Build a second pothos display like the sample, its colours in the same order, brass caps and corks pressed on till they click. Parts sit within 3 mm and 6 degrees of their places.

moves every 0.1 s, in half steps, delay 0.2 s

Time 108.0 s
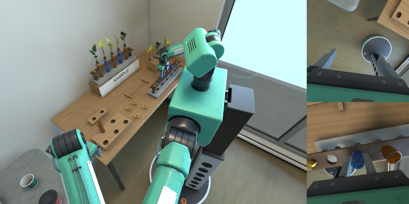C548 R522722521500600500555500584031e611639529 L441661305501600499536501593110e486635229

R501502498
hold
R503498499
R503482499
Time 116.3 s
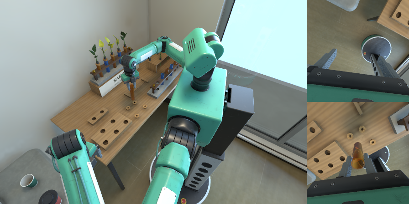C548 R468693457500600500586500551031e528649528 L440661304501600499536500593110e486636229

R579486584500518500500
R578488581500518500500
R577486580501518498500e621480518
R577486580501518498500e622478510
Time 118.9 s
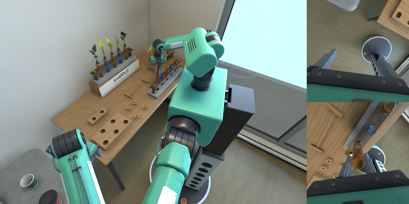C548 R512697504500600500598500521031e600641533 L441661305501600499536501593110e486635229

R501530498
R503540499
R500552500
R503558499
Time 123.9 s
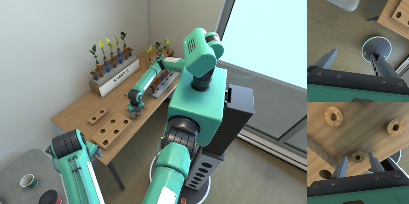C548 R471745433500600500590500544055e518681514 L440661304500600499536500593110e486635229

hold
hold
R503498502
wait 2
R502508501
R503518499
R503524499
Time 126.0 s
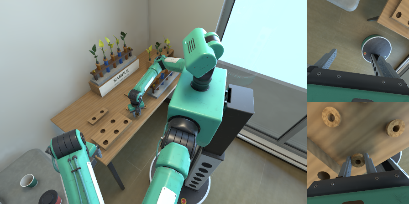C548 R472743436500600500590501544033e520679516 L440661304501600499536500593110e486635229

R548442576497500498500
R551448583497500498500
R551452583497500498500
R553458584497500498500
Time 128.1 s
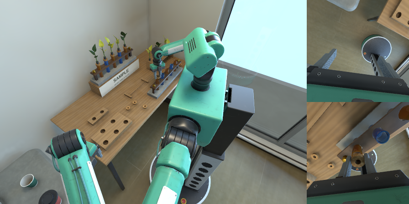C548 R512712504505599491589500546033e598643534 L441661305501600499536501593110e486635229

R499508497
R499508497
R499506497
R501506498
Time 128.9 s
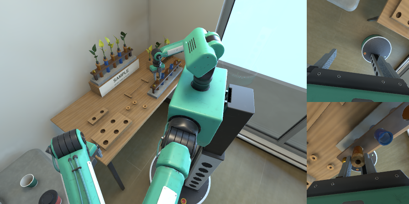C548 R511716504505599491589500546033e597643534 L441661305500600499536501593110e486635229

R501510498
hold
R503504499
R503500499
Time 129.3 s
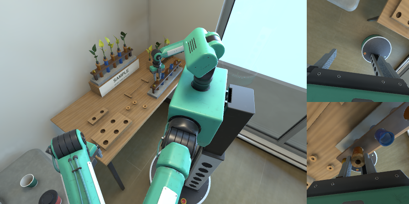C548 R511717504505599491589500545033e596644534 L441661304500600499536500593110e486635229

hold
hold
hold
hold
R503500499500500500522
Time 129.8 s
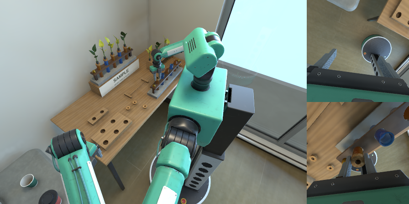C548 R511717504505599491589500546033e597644534 L441661305500600499536501593110e486635229

hold
hold
hold
R501494498
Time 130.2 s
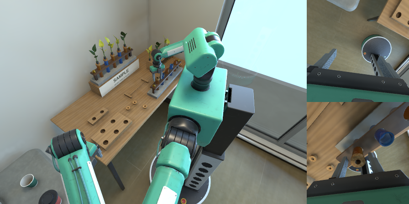C548 R511717504505599491589500546055e597644534 L441661305501600499536501593110e486635229

R501478498
R501462498
R494452494
R482452484
R457466463502500501500
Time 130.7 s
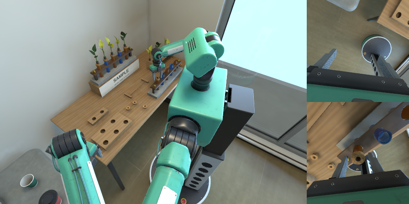C548 R511712504505599491589500545055e597643534 L441661305500600499536501593110e486635229

R438486446503502502500e416522520
R425506435e395526518
R420516432503500502500e385532512
R422526433503500502500e379534503
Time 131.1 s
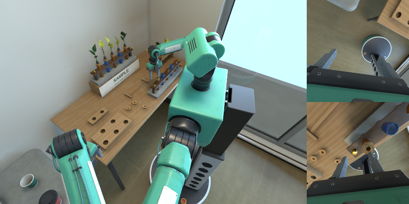C548 R501706495504600492589500545055e581647537 L441661305500600499536501593110e486635229

R423530434503500502500
R425532435503500502500
R425534435
R425538435503500502500
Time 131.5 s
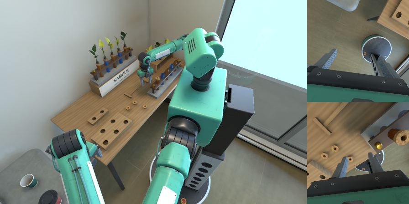C548 R484712481503600495589500545055e557654536 L440661305500600499536501593110e486635229

R427542436
R430546438502500504500
R432550442502500504500
R435560446503500502500
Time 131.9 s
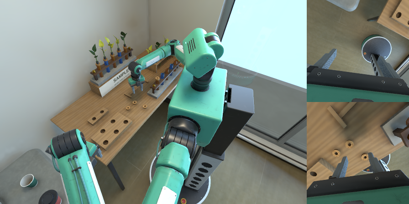C548 R469721467503600497589499545055e535662529 L440661304500600499536501593110e486635229

R442566453503502502500
R454570464502500504500
R470568476502500504500
R486554489
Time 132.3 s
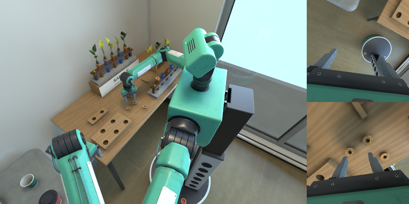C548 R455734456501600499590499544055e521671520 L440661304501600499536500593110e486635229

R497538498
R500518500
R502504501
hold
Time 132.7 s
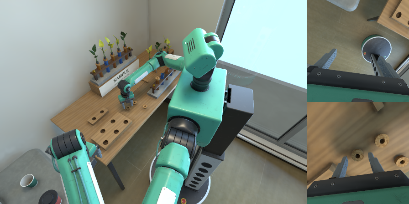C548 R452745453500600500590500544055e519675517 L440661304500600499536500593110e486635229

hold
R503510502
R503520502
R503526499
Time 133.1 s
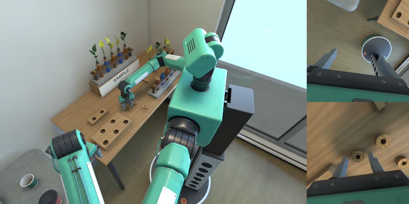C548 R452745453500600500590500544055e519675517 L440661304501600499536500593110e486635229

R503522499500500500460
R502514501500500500460
R502506501500500500460
R502502501500500500466
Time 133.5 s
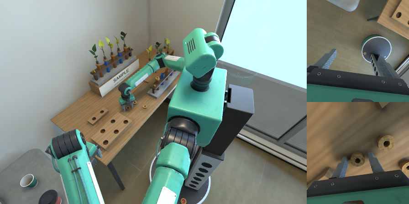C548 R452750453500600500590500544034e519677516 L440661304501600499536500593110e486635229

hold
hold
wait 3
R506480502
R510460506
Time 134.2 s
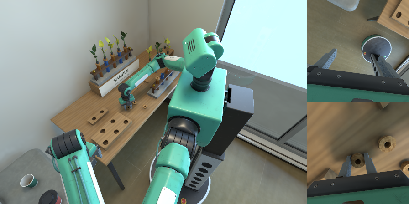C548 R452751453500600500590500544033e519677516 L440661304501600499536500593110e486635229

R525440521
R541432536
R556430550
R565436558500500500500
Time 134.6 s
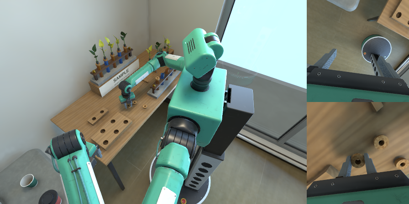C548 R455742456500600500590500544033e524672521 L440661304501600499536500593110e486635229

R570444562
R570446564
R572450565e590454537
R574452566
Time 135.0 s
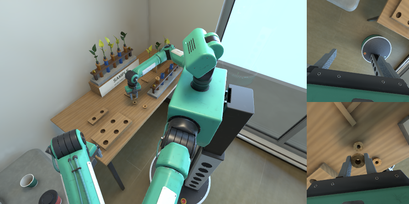C548 R468729468499600500590500544033e540664531 L441661304501600499536500593110e486635229

R574454566
R577456566
R575456568
R575456568500498500500
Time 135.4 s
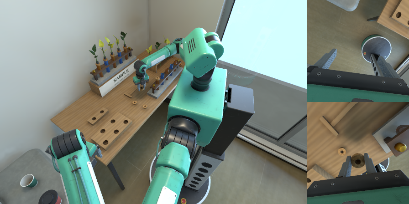C548 R483719482500600500590500544033e562654537 L441661304501600499536500593110e486635229

R574458566
R575462568
R577464569
R579470570
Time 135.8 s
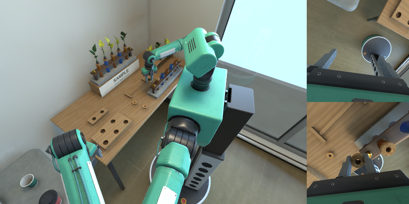C548 R498710497499600500589501545033e585646537 L441661305501600499536500593110e486635229

R579478570
R577490569
R566512559
R552532545
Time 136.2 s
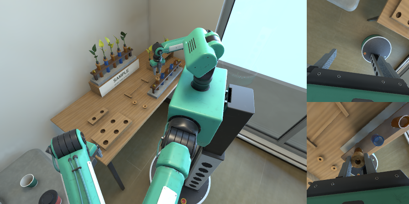C548 R514704512499600500589501545033e607639531 L441661305501600499536500593110e486635229

R530538527
R511532512
R503520502
hold
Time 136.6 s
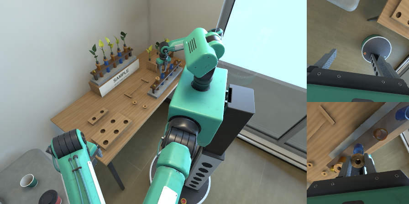C548 R523711521500600500589500545033e613636528 L441661305500600499536501593110e486635229

hold
hold
hold
hold
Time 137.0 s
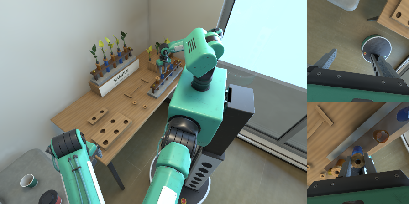C548 R523712521500600500589500545033e613636528 L441661305501600499536501593110e486635229

R501498498
R499498497
hold
hold
hold
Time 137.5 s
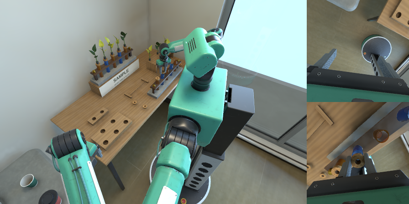C548 R522712520500600500589500545033e613636528 L441661305501600499536501593110e486635229

R503500499
R503504499
R502506501
R499506502
R500506500
R501508498
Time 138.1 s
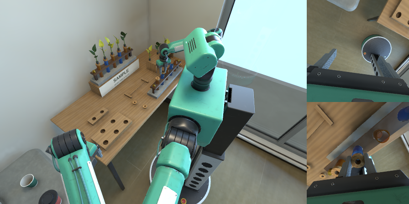C548 R522713521500600500589500545033e613636528 L441661305500600499536501593110e486635229

R503508499
R502508501
R502508501
R503512499
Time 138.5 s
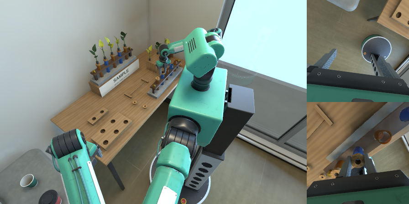C548 R522715521500600500589500545033e612636528 L441661305500600499536501593110e486635229

R503518499
R502500501500500500500
hold
R501500503499500502500
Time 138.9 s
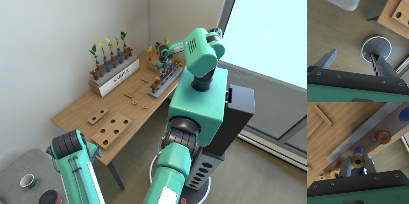C548 R522715521500600501589499545033e612636528 L441661304500600499536500593110e486635229

hold
R502500497
hold
hold
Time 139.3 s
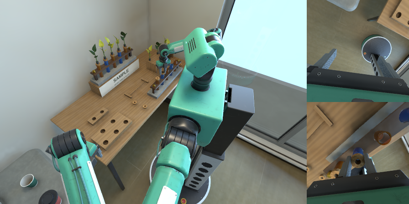C548 R522715521500600500589500545033e612636528 L441661305500600499536501593110e486635229

R503490499
R503480499
R503482499
hold
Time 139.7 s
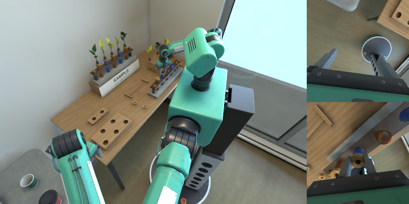C548 R522714521500600500589500545033e613636528 L441661305501600499536501593110e486635229

R501498498
hold
hold
hold
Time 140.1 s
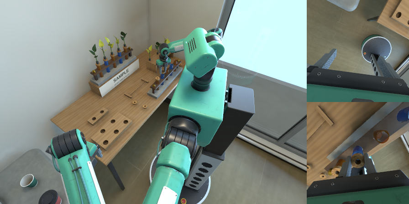C548 R522712521500600500589500545033e613636528 L441661305500600499536501593110e486635229

hold
R503502499
R501508498
R501510498
R500508500
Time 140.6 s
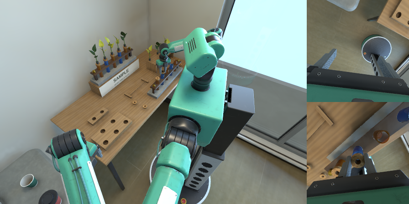C548 R522713521500600500589500545033e613636528 L441661305500600499536501593110e486635229

R502506501
R503508499
R503510499
R501512498
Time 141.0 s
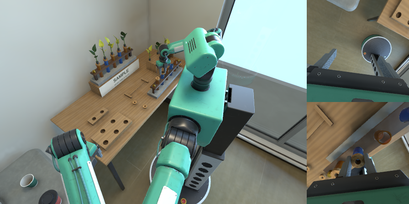C548 R522715521500600500589500545033e612636528 L441661305500600499536501593110e486635229

R501518498
R503522499
R501492503
R503486499
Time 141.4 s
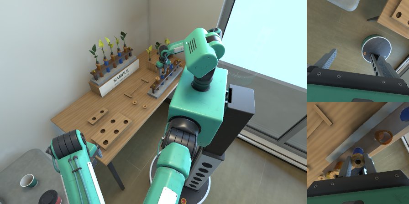C548 R522717521500600501589500545033e612636529 L441661304501600499536500593110e486635229

hold
hold
hold
hold
R501498498500500500522
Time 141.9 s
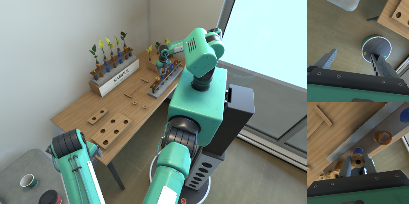C548 R522715521500600500589500545032e612636528 L441661305500600499536501593110e486635229

hold
hold
hold
R503488499
R503470499
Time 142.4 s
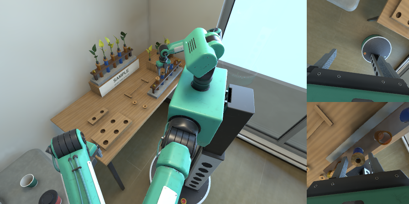C548 R522715521500600500589500545054e612636528 L441661305500600499536501593110e486635229

R499454494500498500500
R488446485500496500500
R467452469500492500500
R445470448500486500500
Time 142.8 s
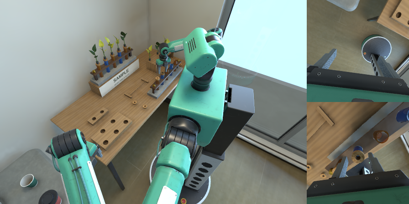C548 R522709520500600500589500546054e613636528 L441661305500600499536501593110e486635229

R426490434500484500500
R419506426500484500500
R419514426500482500500
R421520428500482500500
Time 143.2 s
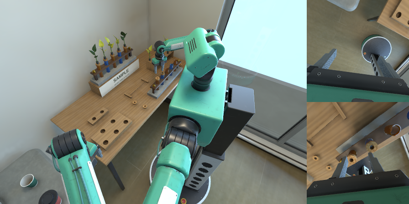C548 R509704509500600500584500554054e596643534 L441661305500600499536501593110e486635229

R422524426500484500500e379540515
R422528426499484502500
R422530429499482502500
R424538430500482500500
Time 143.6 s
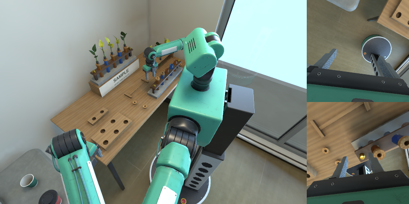C548 R492709493500600500577499564054e571652537 L441661305500600499536501593110e486635229

R426546434500484500500
R430554438499484502500
R439566444499484502500
R446578451502482501500
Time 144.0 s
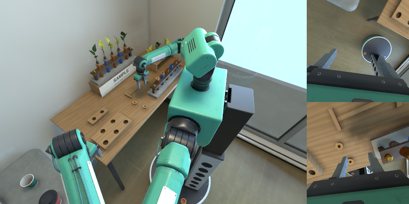C548 R476717479500600500568500573054e549661534 L440661305500600499536501593110e486635229

R458584461502484501500
R471584474499488502500
R484574488499490502500
R495554497
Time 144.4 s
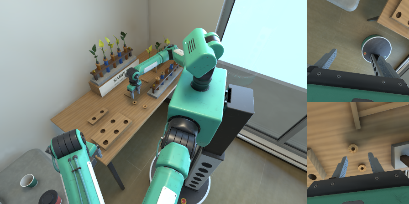C548 R465734469501600500559499581054e536671527 L440661304501600499536500593110e486635229

R501532498501496503500
R502512501
hold
R503498502500500500500
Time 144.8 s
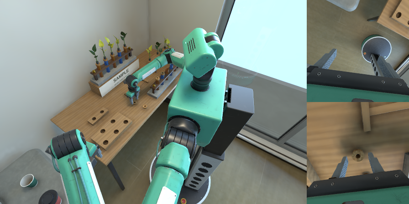C548 R464744467500600500556500583054e536674526 L441661304500600499536500593110e486635229

hold
R503504499
R502516501
R502524501
R502526501
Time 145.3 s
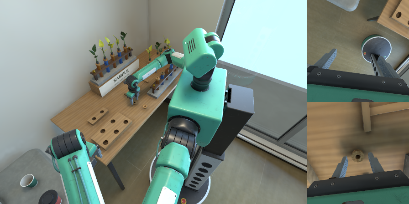C548 R464745467500600500555500583054e536675526 L441661304501600499536500593110e486635229

R502520501500500500460e495502497
R503510499500500500460
R503502499500500500460
R502500501500500500490
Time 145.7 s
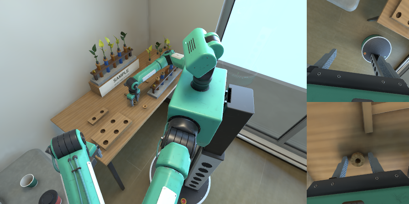C548 R464750468500600500555500583034e535676525 L440661304500600499536500593110e486635229

R502500501500500500490
R502500501500500500490
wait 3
R502478501
R503454502
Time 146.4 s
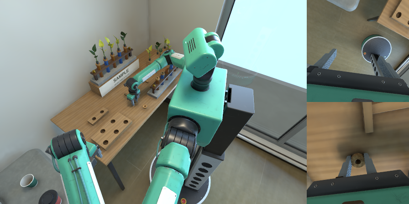C548 R464750467500600500555500583032e535676525 L441661304501600499536500593110e486635229

R508426505
R517408511
R527398525
R538400534
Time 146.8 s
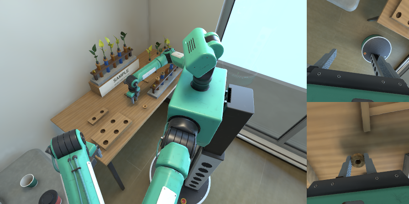C548 R465739468500600500555500583032e537670528 L440661304501600499536500593110e486635229

R549410546
R560420555
R569434566
R576448570
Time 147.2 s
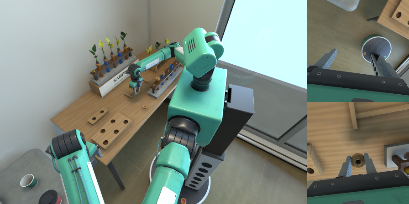C548 R473719476500600500555500583032e549660534 L440661304501600499536500593110e486635229

R580460575
R582468576500498500500
R582478579
R582484579500500500500
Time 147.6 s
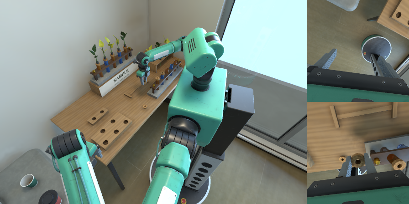C548 R488709492500600500555500583032e573651537 L441661305501600499536500593110e486635229

R582488579
R584490580
R585494578
R583496577
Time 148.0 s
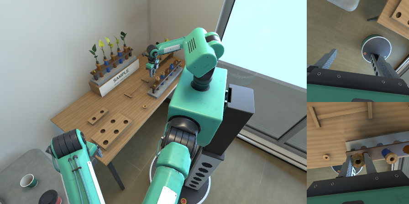C548 R505706509500600500555500584032e597642534 L441661305501600499536500593110e486635229

R582500579
R582504579e571472463
R575514572e562482466
R564522560e543484473
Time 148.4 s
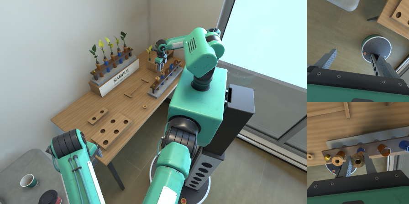C548 R522706526500600500555500584032e616634527 L441661305500600499536500593110e486635229

R545528541
R525528521
R509516508
hold
